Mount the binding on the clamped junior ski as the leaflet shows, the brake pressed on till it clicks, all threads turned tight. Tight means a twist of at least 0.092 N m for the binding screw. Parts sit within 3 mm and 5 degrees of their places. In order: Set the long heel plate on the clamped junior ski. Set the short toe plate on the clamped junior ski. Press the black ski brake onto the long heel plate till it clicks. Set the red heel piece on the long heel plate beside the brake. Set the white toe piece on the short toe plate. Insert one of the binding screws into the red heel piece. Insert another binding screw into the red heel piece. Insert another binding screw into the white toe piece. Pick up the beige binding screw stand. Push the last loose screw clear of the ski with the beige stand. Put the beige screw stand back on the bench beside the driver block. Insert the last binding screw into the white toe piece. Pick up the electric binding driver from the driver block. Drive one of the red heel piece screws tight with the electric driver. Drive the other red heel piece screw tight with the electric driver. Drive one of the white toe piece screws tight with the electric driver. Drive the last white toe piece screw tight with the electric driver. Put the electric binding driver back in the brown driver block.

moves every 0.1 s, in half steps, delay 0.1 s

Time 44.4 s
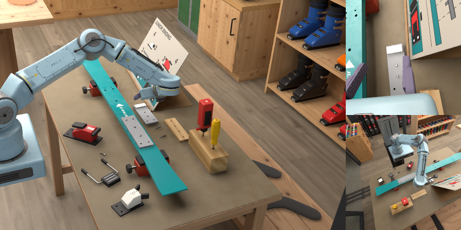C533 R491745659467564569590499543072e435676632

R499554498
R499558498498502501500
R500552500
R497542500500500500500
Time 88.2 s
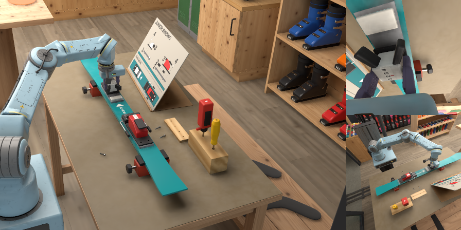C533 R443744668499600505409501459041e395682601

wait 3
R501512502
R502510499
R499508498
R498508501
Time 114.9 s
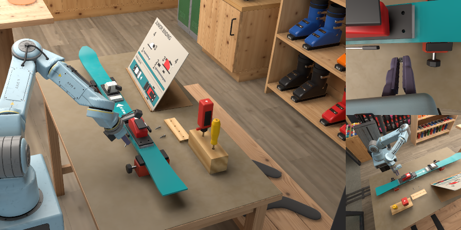C533 R476742574542583536563502422008e390671598

R534476502526450475500
R526476498526450478500
R520478493526454481500
R516480491525460484500
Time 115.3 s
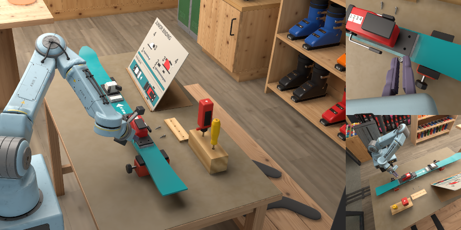C533 R482737574537566565586501450008e414663592

R511486494520470490500
R505490496512478493500
R502496499508488497500
hold
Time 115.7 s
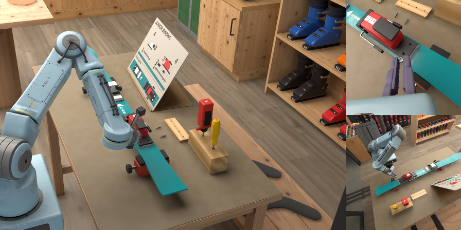C533 R483735573529557577594500465008e427659586

R500500500
hold
R500500503
R505508516
R509518528
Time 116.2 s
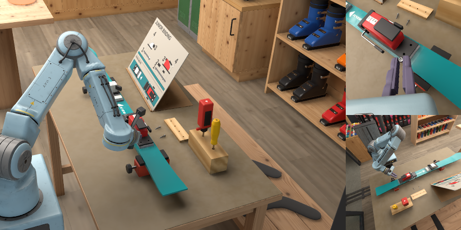C533 R484736574529557577594500465008e427660586

R510522530
R508520524
R505518514
R502518506
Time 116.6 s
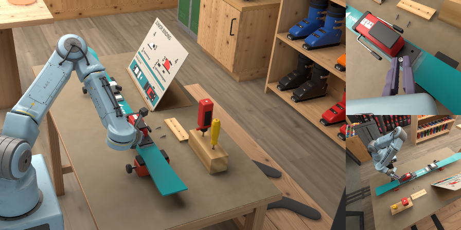C533 R485740580529557577594500465008e426664589

R501514502
R500512500
hold
hold
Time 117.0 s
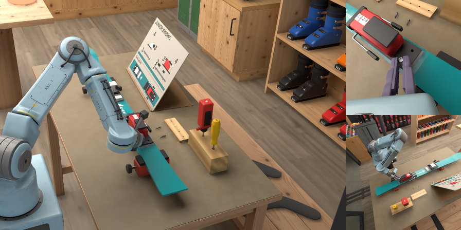C533 R485743580529557577594500465008e427666589

hold
hold
R500506500
R500510500
R500510500
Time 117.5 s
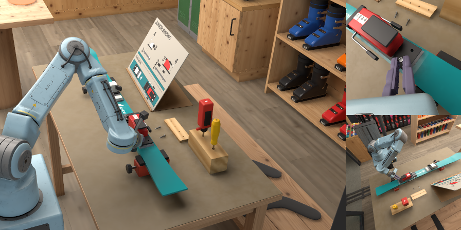C533 R485744580529556577594500465008e427666589

R500506500
hold
R498502501499500498510
hold
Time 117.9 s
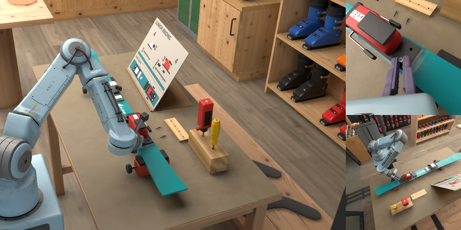C533 R486745579530557577593499464011e427667590

hold
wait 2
R498500501
R500498500
R502482499
